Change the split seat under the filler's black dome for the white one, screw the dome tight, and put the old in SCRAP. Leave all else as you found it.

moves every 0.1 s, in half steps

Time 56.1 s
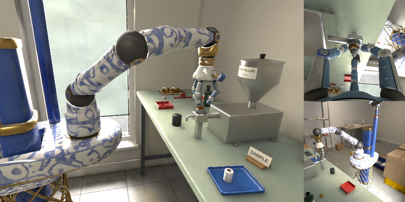C518 R552555427500600500401500511039t500473646i524514646m475514646e484502383

R500534500t500501500i499499500m501500500
R500516500m501500500
Rt500506499i494497498m506496498
Rt500501500i499500500m501499500
Rt500501500i498499500m502499500
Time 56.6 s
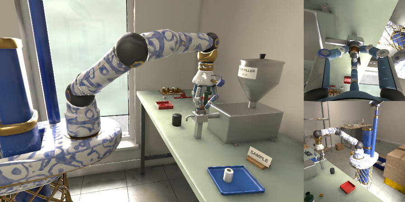C518 R552558427500600500401500511032t500476646i520512645m479512645e485503382

Rt500505498i493496498m507496498
Rt500503501i498499501m502499501
Rt500503501i498499501m502499501
Rt500502502i499499502m501499502
Rt500504501i497498501m503498501
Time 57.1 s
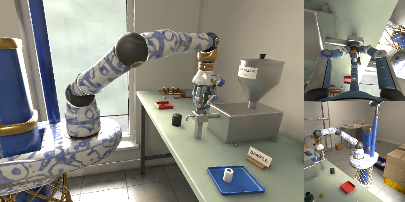C518 R552558427500600500401500511024t500480647i517510647m482510647e484503382

Rt500505500i496497500m504498500
Rt500506500i495497500m505497500
Rt500503499i497498499m503499499
Rt500505497i493496496m507496496
R500498500t500506496i492495495m508495495
